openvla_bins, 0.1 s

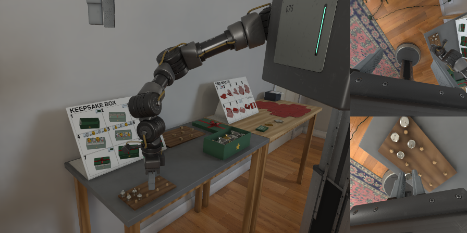R -84 237 847, -3 95 31, -18 -31 93, 16. L -126 -171 426, -3 95 31, -8 -31 95, 110. Base. Camera 546, 3 -95 -31

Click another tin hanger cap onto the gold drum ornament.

135 113 132 128 129 128 0 128 128 128 128 128 128 255 128 128 128
